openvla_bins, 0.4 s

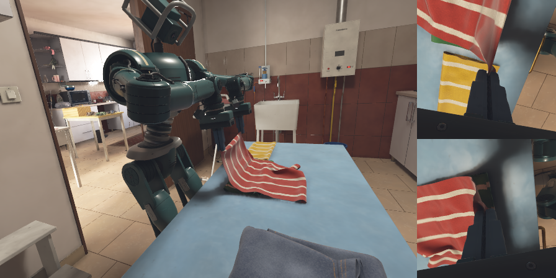R 44 29 723, 18 96 21, -90 8 43, 2. L 149 -37 942, 19 96 21, -90 8 43, 2. Base. Camera 1172, -8 -96 -25

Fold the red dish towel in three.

129 135 130 137 123 145 0 128 136 129 135 121 143 0 128 128 128
